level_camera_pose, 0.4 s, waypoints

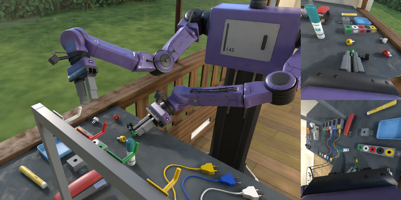R -202 363 624, 26 73 -63, -78 54 30, 36. L -49 529 665, -79 45 -41, -46 0 89, 10. Camera 548, 0 51 86, 100 1 0
R449591406526573437422554530036 L488632416421545459454500589010

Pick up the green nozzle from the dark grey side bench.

R451590404527573438426557536036 L487626414421545458455503589008
